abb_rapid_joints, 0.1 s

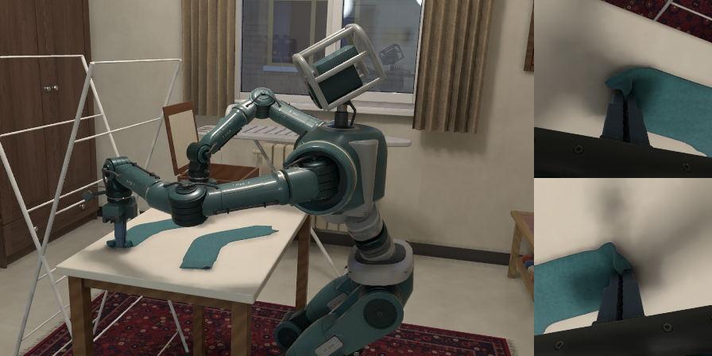R joints 115 12 -128 91 -63 60 -65, 468 -45 14, 1 1 -100, -78 -63 -2, 3. L joints 78 31 -72 66 76 -96 37, 583 230 14, 0 0 -100, 9 -100 1, 3. Torso joints 272. Base. Camera -142 1445 550, 24 -94 -24, -97 -26 3
T_ROB_R: MoveAbsJ [115.0,12.0,-127.5,91.3,-62.6,59.7,-65.4], vmax, fine, tool0;
T_ROB_R: g_MoveTo 3.3;
T_ROB_L: MoveAbsJ [78.1,31.2,-71.8,65.9,75.9,-96.3,37.4], vmax, fine, tool0;
T_ROB_L: g_MoveTo 3.3;
Set_torso [272.2];
Set_base [0.0,0.0,0.0];

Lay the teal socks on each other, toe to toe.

T_ROB_R: MoveAbsJ [114.9,11.7,-127.8,91.3,-62.7,59.8,-65.2], vmax, fine, tool0;
T_ROB_R: g_MoveTo 1.2;
T_ROB_L: MoveAbsJ [78.0,31.1,-71.9,65.6,75.9,-96.3,37.3], vmax, fine, tool0;
T_ROB_L: g_MoveTo 1.3;
